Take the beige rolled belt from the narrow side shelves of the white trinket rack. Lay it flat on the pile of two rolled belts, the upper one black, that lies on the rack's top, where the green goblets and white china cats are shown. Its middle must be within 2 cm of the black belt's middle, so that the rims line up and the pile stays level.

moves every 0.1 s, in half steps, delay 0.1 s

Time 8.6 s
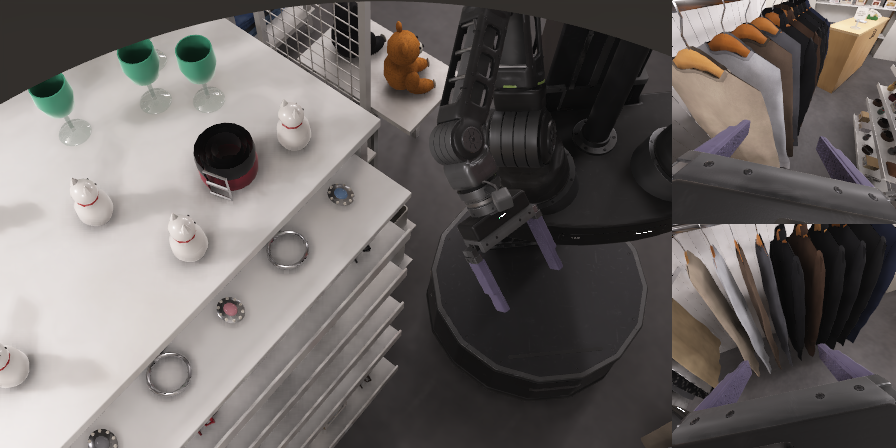C562 R567792374545564437421495438110e561733495 L679792369469562428414514549110e681729497

hold
R494506491500504500500
R482514478502510498500
R468524465504518499500
R458532455504526499500
R449540447504530499500
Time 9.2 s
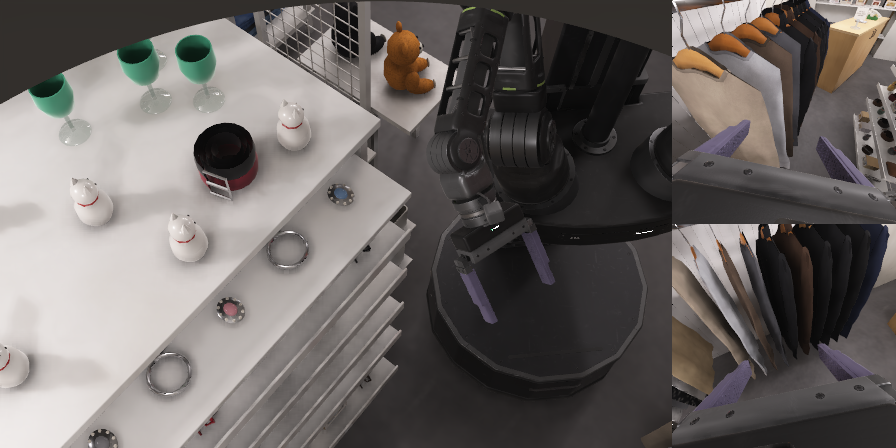C562 R560797367538565434414497449110e559729489 L679792369469562428414514549110e681729497

R442546442504534499500
R440550441504538499500
R441552446502540500500
R444552450502540500500
R450552456504540501500
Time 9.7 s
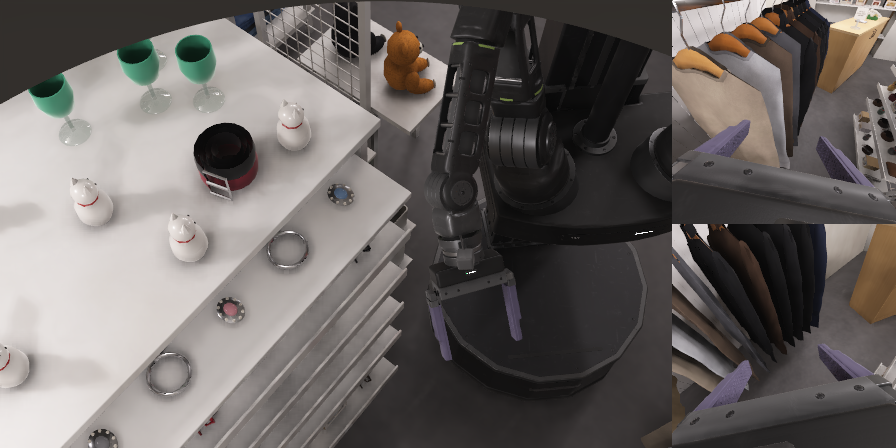C562 R544811352515567427402501481110e552723472 L679792369469562428414514549110e681729497

R455552461504538501500
R457550467502538500500
R460548476502540502500
R465546483502540502500
R470546488501538504500
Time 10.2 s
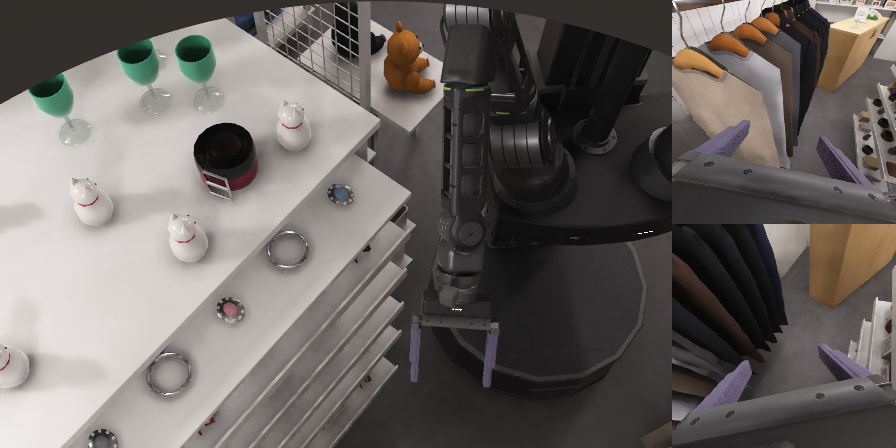C562 R533825344488569429401500517110e544723456 L679792368469562428414514549110e681729497

R473544493503538505500
R476542499503538505500
R476540506503538505500
R480538510501538506500
R481536513501538506500
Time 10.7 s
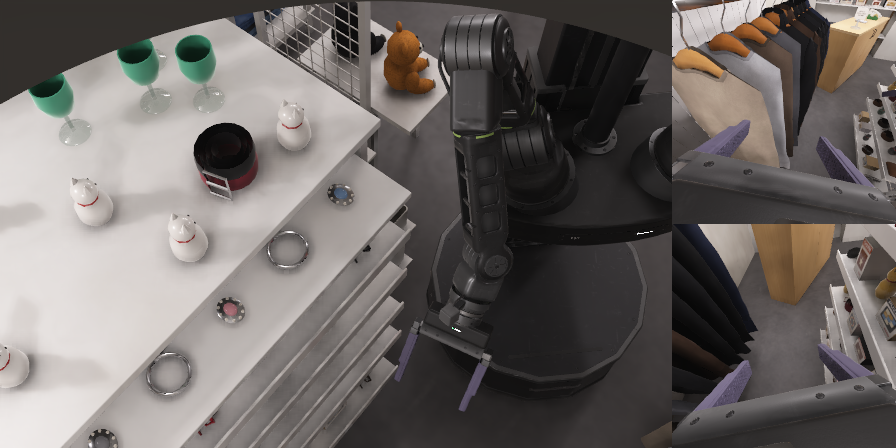C562 R526837344461570440414496550110e543724437 L679792368469562428414514549110e681729497

R484536517503538507500
R486536522503538507500
R487536526503536507500
R486536528500536508500
R488538528500538508500
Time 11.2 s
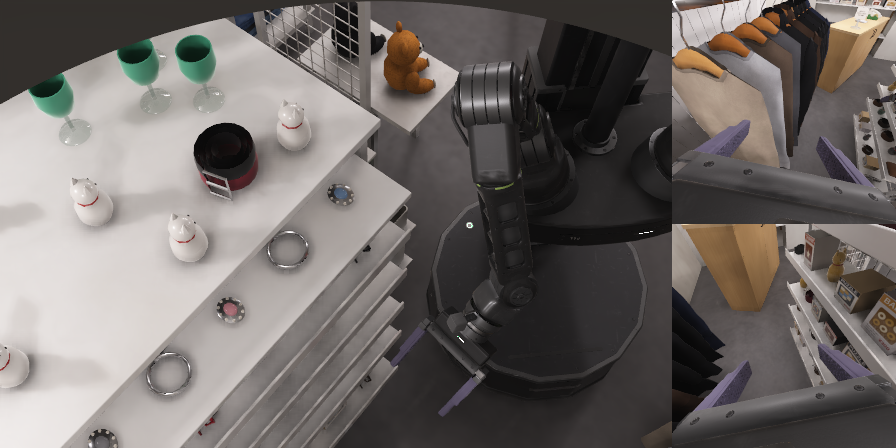C562 R522847350439568459437490577110e547728418 L679792368469562428414514549110e681729497

R490538531501538506500
R492538533500536508500
R491538535500536508500
R493538537498536508500e515544442
R492538539498536510500
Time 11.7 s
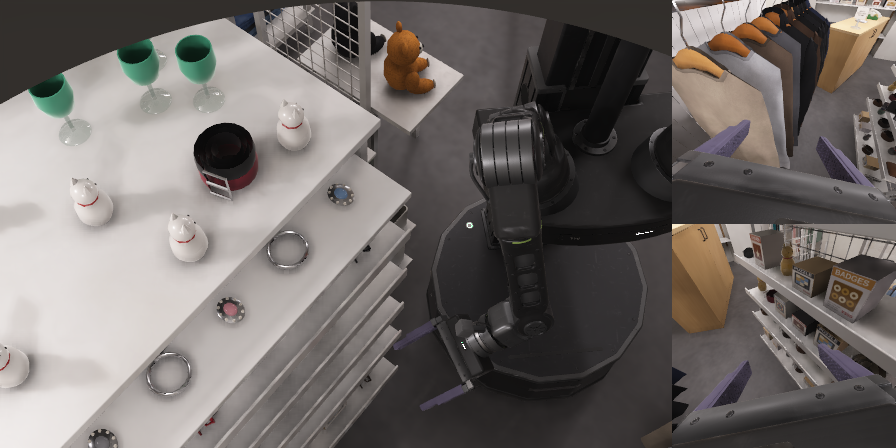C562 R519858360424563484469487594110e553738400 L679792368469562428414514549110e681729497

R492538539498536510500
R494538540498536510500
R496538544498536510500e525548454
R495538546498536510500e537546458
R495538546496536511500e548546461
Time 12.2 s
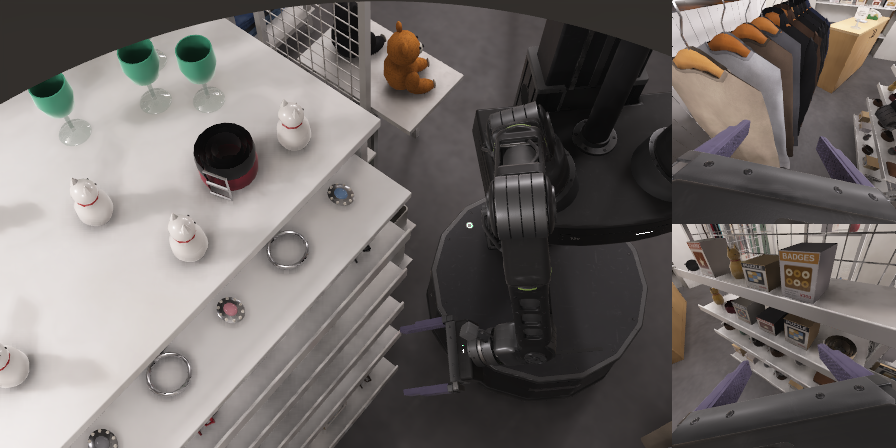C562 R518869371417554511505487599110e560752386 L679792368469562428414514549110e681729497

R495540546496536511500e552548465
R495540546496536509500e547550470
R493540547496536509500e536552474
R492542551496534509500e525554476
R489542555496534509500e523556478
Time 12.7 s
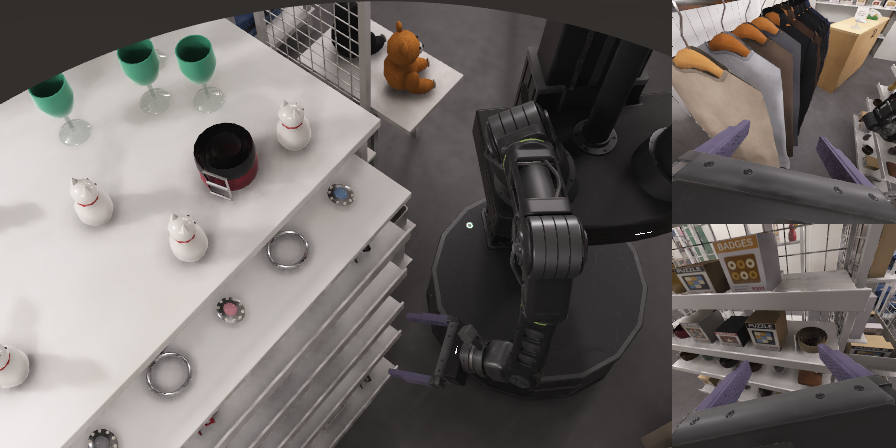C562 R516881384420547537539493592110e571767377 L679792368469562428414514549110e681729497

R488538553496532509500e520554481
R487534546497528507500e505546487
R488528538497522506500
R490520531499516506500
R492510521499510504500
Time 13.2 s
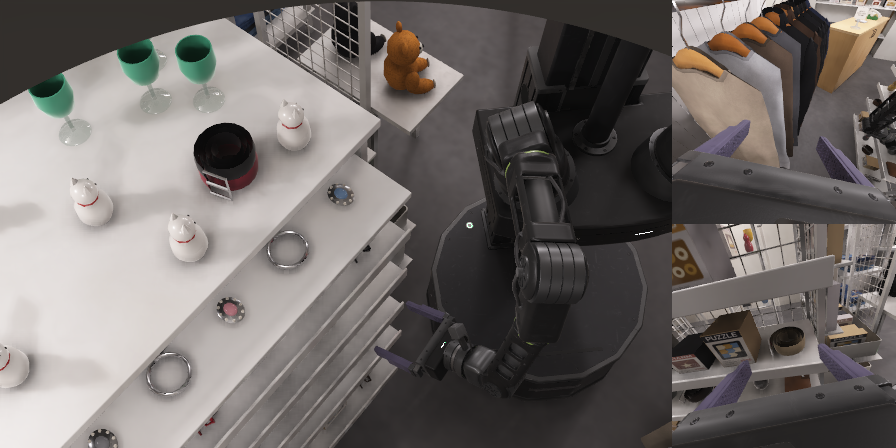C562 R513890396427541555560500580110e572779374 L679792368469562428414514549110e681729497

R496504509
hold
hold
R488506510
R476512518
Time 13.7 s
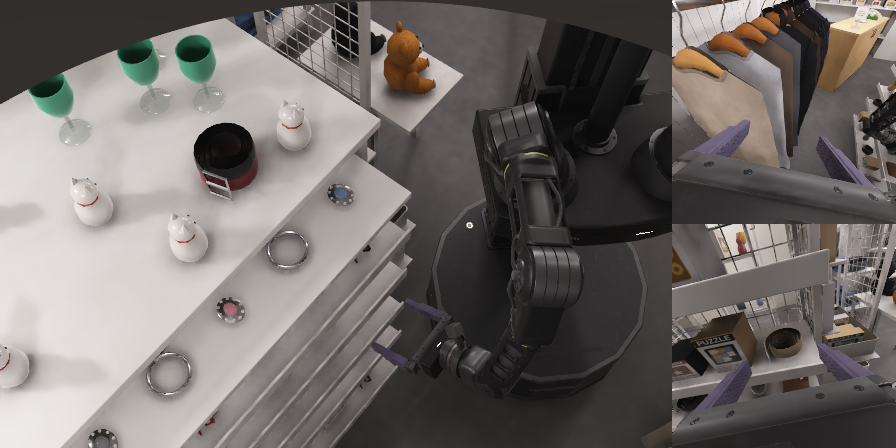C562 R512891397428541556561500579110e571780374 L680792368469562428414514549110e681729497

R466518526500502500500
R459522531e497530495
R452526538502500502500e505538495
R448528539e499542496
R445528540e494542497
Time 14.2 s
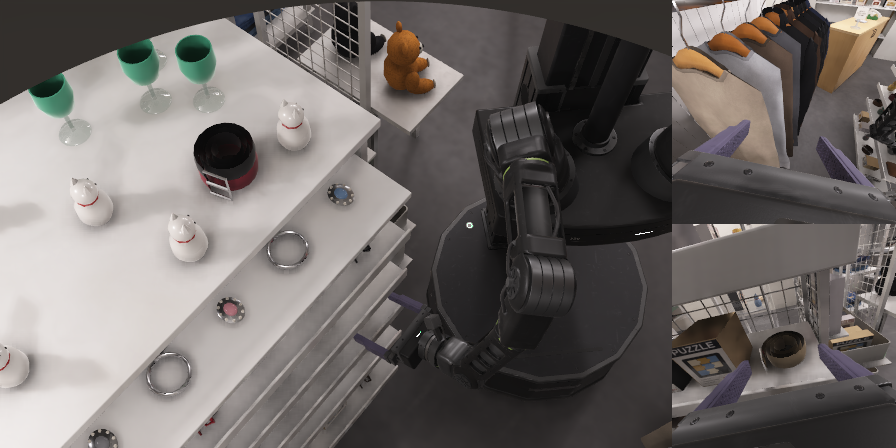C562 R500897406428540557562500578110e569789372 L679792368469562428414514549110e681729497

R450526537e492536498
R459522533500500500500e494534499
R466518528e500528500
R473512521e496524501
R483508515 Le502494498
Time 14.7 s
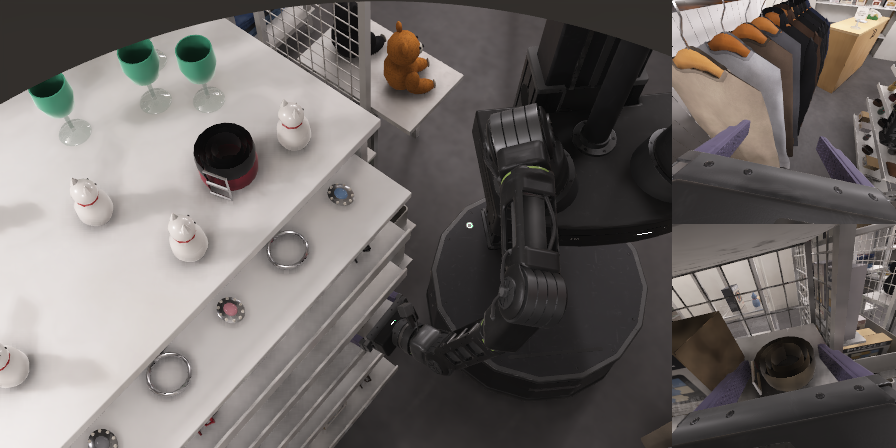C562 R489903415428539558562500578110e568798372 L679792368469562428414514549110e681728497

R492506509
hold
hold
R500498500
R500498500500500500470
hold
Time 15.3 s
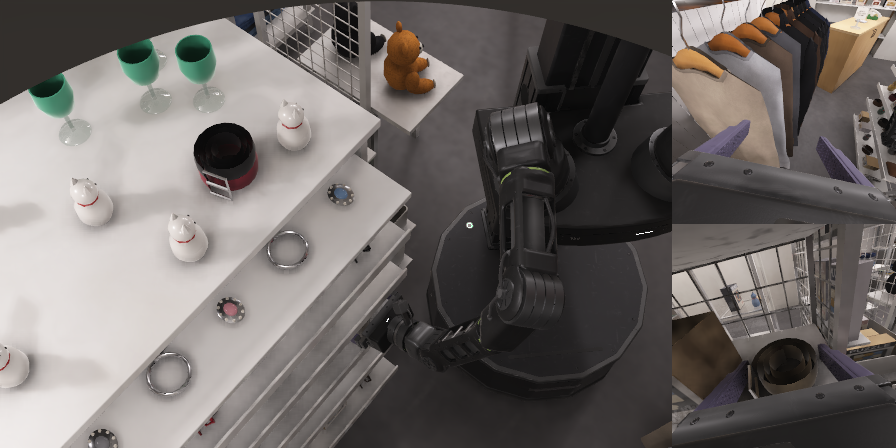C562 R488904416428539557562500578110e567798372 L679792368469562428414514549110e681729497

hold
hold
hold
hold
R502498500
R509488494e516490499
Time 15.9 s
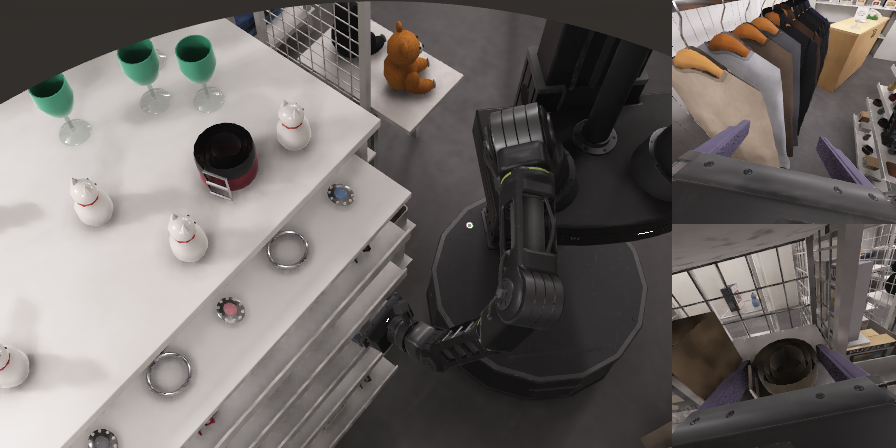C562 R488904416428540557562500578104e567798372 L679792368469562428414514549110e681729497

R521474486e537482499
R533458476e537462499 Le500500500
R545452466500498502500e532450502
R558454452
R569460440502496500500
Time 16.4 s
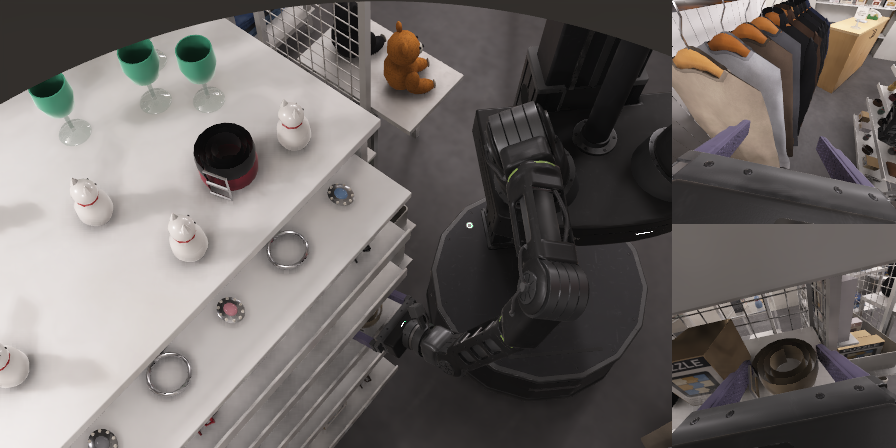C562 R498894407427540556561500579104e577787373 L679792368469562428414514549110e681729497

R573466437502494500500
R571464436500494502500
R565450439500494502500
R553436445500494500500
R537418458500494500500
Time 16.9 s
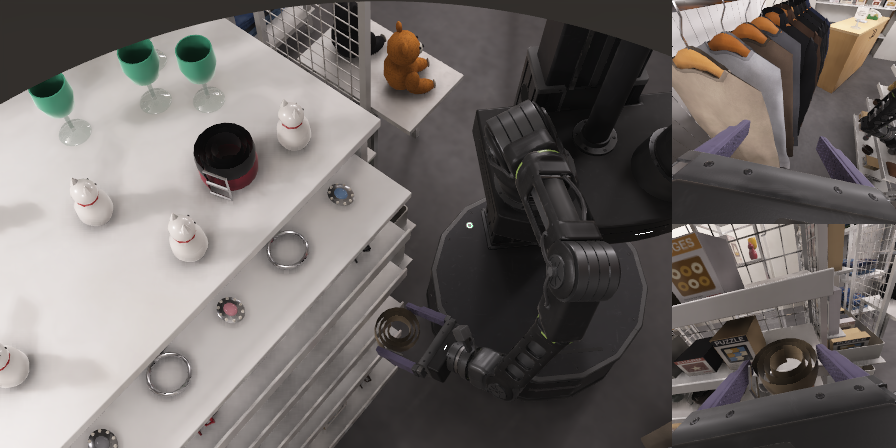C562 R517881389424540551556500583104e585774376 L679792368469562428414514549110e681729497

R520404469500494500500
R506398479500494502500
R499396485502492502500
R494394491502492502500e511424549
R491394492502494502500e516430554
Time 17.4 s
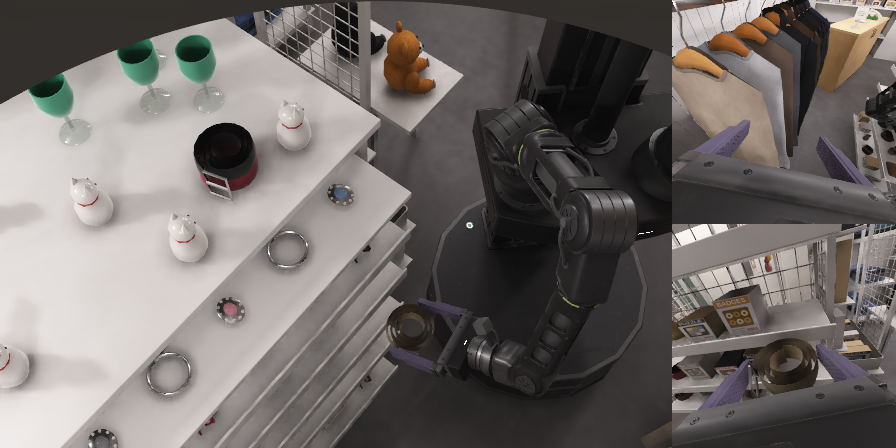C562 R519853383421540546550500587104e587751388 L679792368469562428414514549110e681729497

R491394492502494500500e517434558
R491394492500494502500e516440562
R491394492500494502500e522450563
R491394492502494502500e527458562
R491394492502496502500e525464562
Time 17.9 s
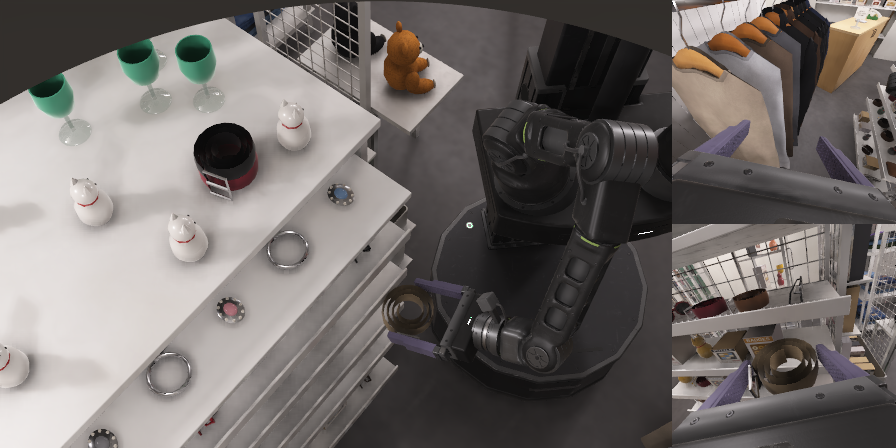C562 R516824381418540541545500589104e592734406 L679792368469562428414514549110e681728497

R492394490502496502500e529474559
R492394490502496502500e538484554
R492394490500496502500e543492549
R492394490499496504500e536494544
R491394492e530498536
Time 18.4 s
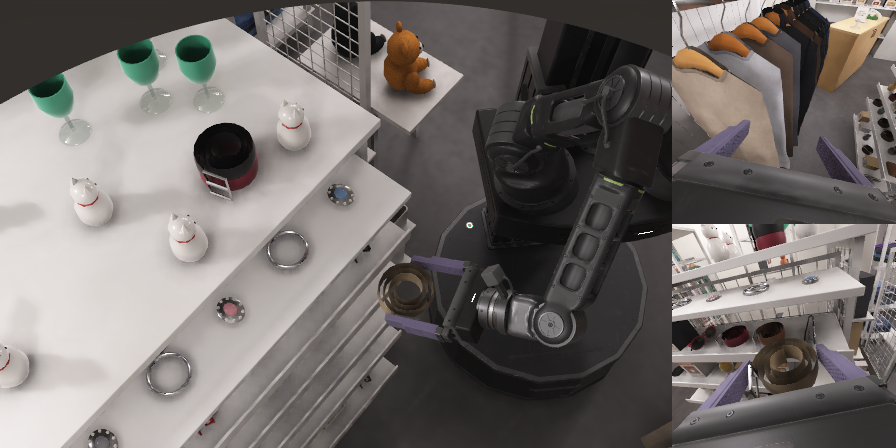C562 R514795378417540538541500591104e600729421 L680792368469562428414514549110e681729497

R491394492502498502500e530504526
R492394490e526504521
R491394492500498502500e524508513
R489394492500498502500e524510505
R489394494e517510495
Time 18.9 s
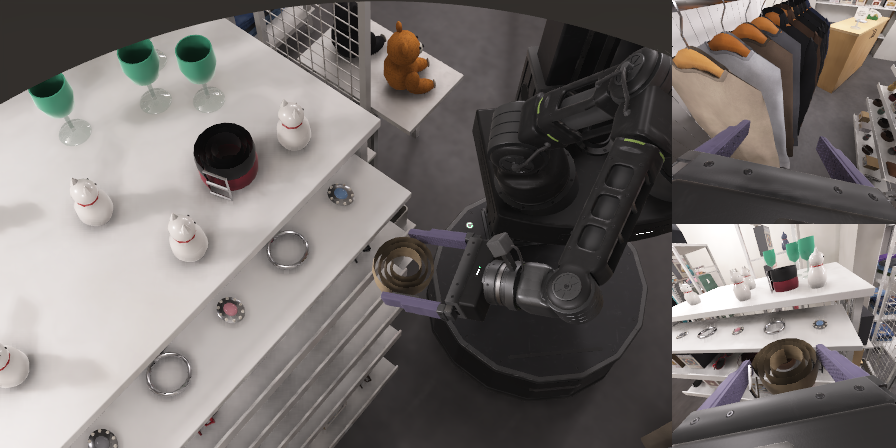C562 R512766375416540536539500592104e606730426 L680792368469562428414514549110e681729497

R484396497e518516483
R475398505502502502500e519526467
R465402514502506502500e514532450
R452410525500510502500e500530439
R442424536500512502500e484528434
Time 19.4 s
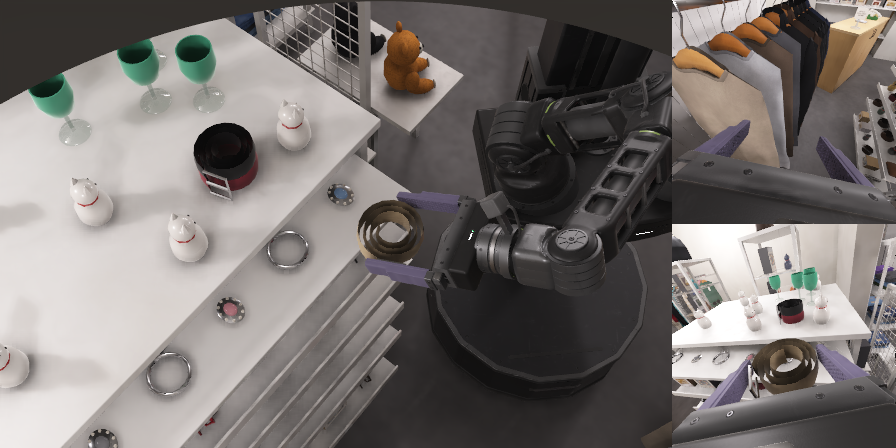C562 R504739378418540540544500590104e608736416 L680792368469562428414514549110e681729497

R436444545502514502500e470518443
R436462547502516502500e461506460
R445478542500514502500e463498472
R459490535500512500500
R478496520
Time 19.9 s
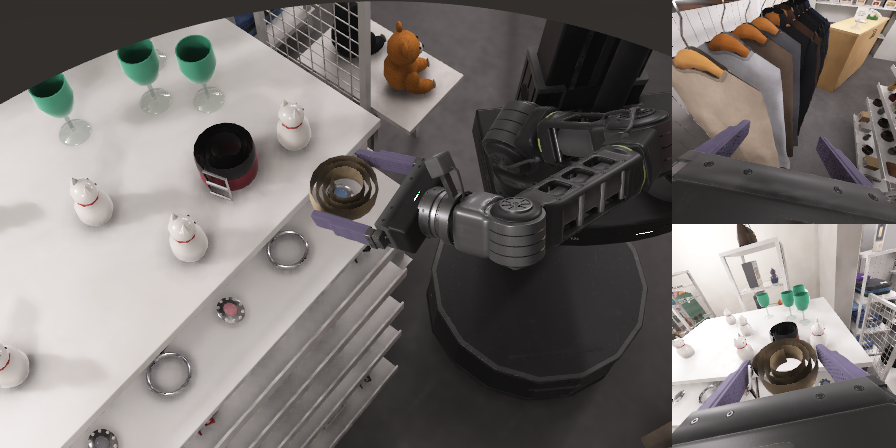C562 R489730389424540551555500583104e599737405 L679792368469562428414514549110e681729497

hold
R502498502500500502500
hold
R497498504
R484500511e490490508
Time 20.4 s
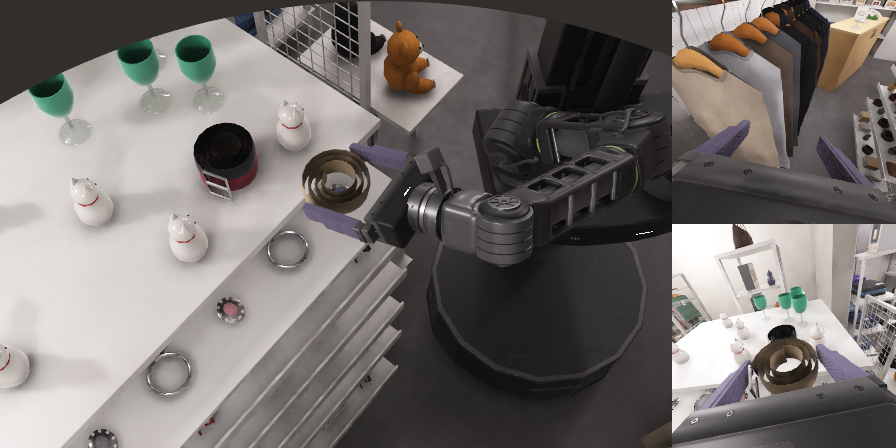C562 R488730390424539551556500583104e598737405 L679792368469562428414514549110e681729497

R470502521e480478519
R458502528500502500500e471470525
R446504534e461464531
R435504540500502500500e458468528
R428506547
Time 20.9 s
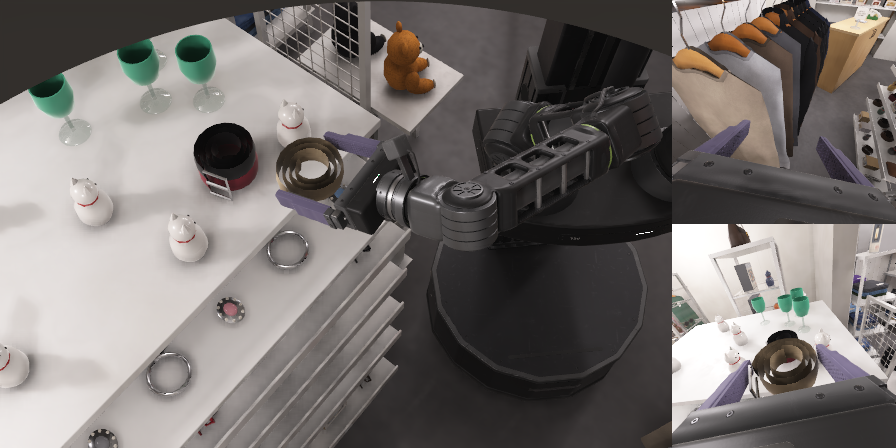C562 R475731398425540553557500582104e590729412 L679792368469562428414514549110e681729497

R421506550500502500500
R419506551500502502500
R419506551500502502500e449486512
R423508550e445484520
R432514544500502500500e453490513
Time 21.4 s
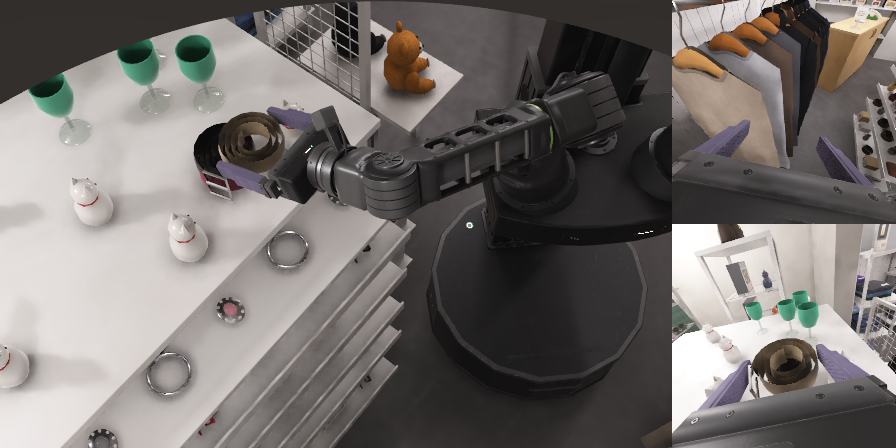C562 R453733412426540554559500581104e575725415 L679792368469562428414514549110e681729497

R444520538e462496505
R462526525
R479532514
R493528507
R500522502
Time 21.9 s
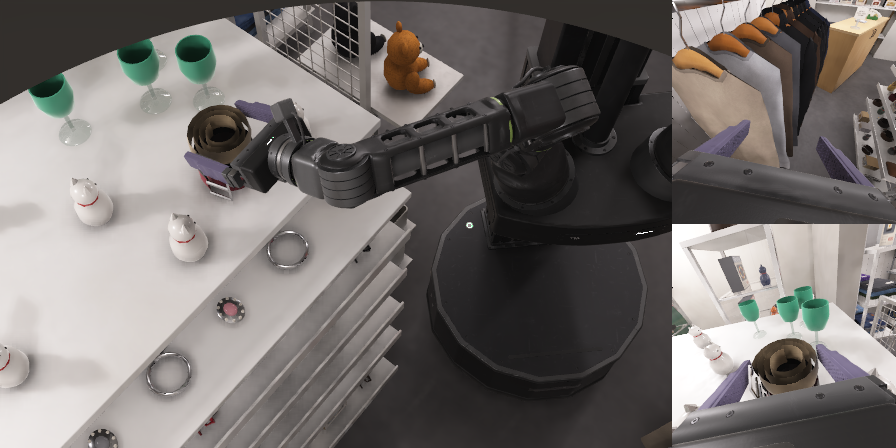C562 R444741418426540555560500580104e570725416 L679792368469562428414514549110e681729497

R502510500
hold
hold
R502500500502500500510
hold
hold
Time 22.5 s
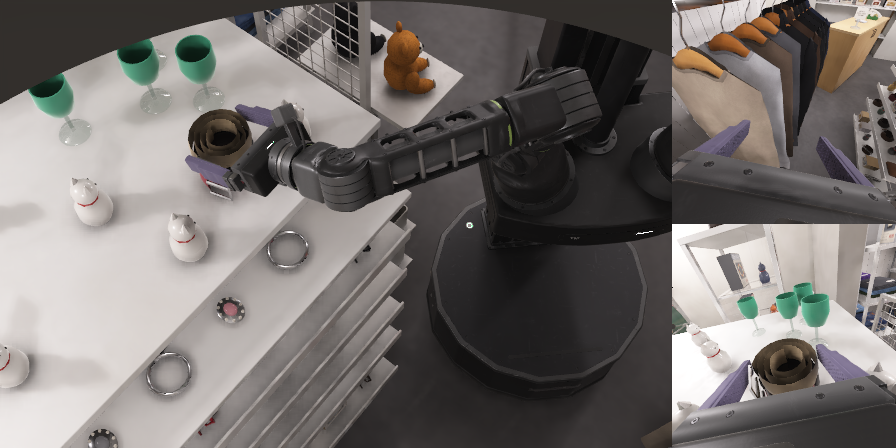C562 R444742418426539555560501580104e571725415 L679792368469562428414514549110e681729497

hold
hold
hold
R504492499
R511480494
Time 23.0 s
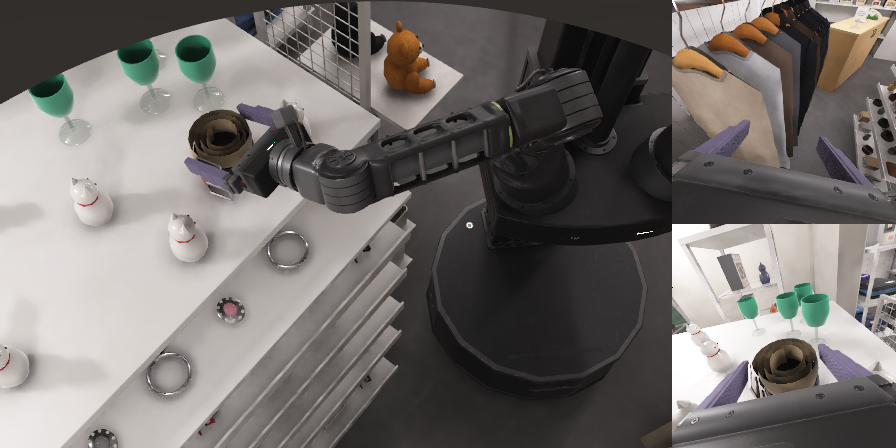C562 R444743418426539555560500580110e571725415 L679792368469562428414514549110e681729497

R521466486
R532456480
R545452470
R557454460
R562456455
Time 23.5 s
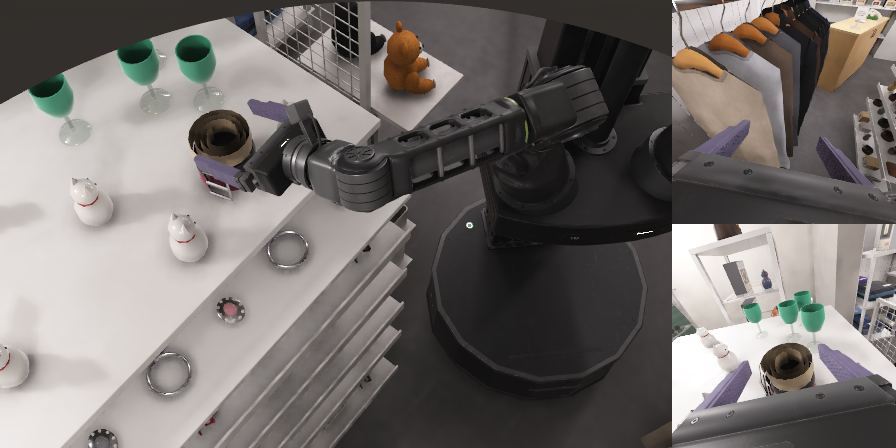C562 R452732412426539555560500580110e574725415 L679792368469562428414514549110e681729497

R561460459
R552468465
R540474471e510512480
R526482483e509514477
R512492492e505506487
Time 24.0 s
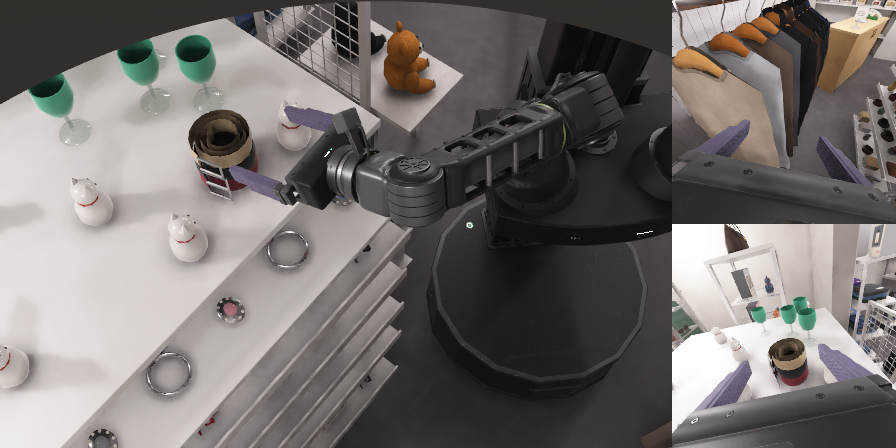C562 R466723401426539555560500580110e578728412 L679792368469562428414514549110e681729497

hold
hold
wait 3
R501498504
hold
hold
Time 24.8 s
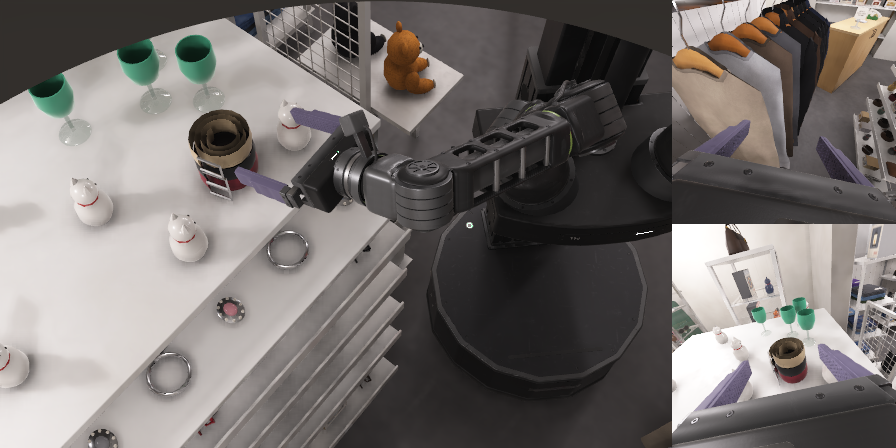C562 R467723401426539555560500580110e579727412 L679792368469562428414514549110e681729497

R500498502
hold
hold
hold
hold
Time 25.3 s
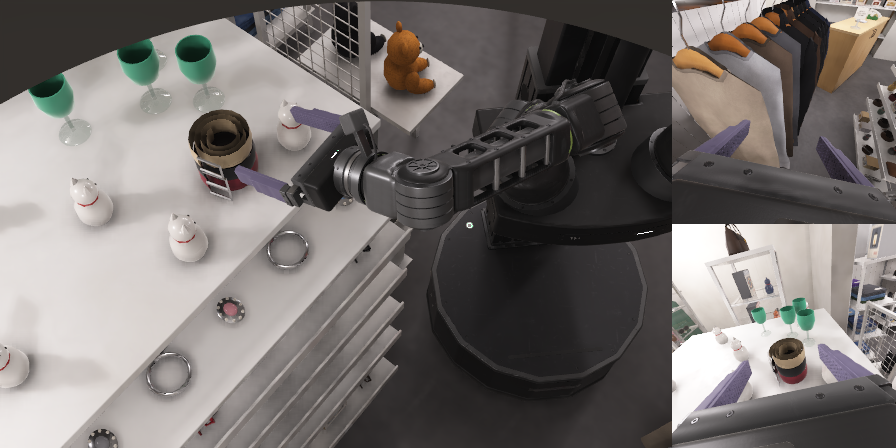C562 R467723401426539555560500580110e579727412 L679792368469562428414514549110e681729497

hold
hold
hold
hold
hold
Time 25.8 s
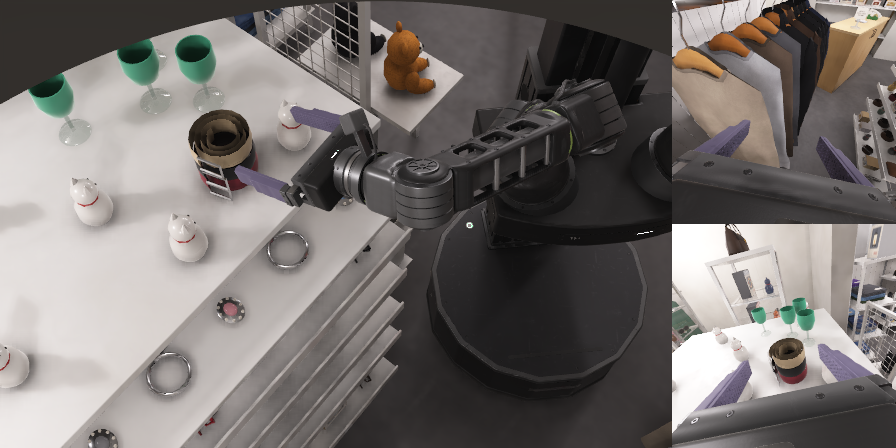C562 R467723401426539555560500580110e579727412 L679792368469562428414514549110e681729497

done
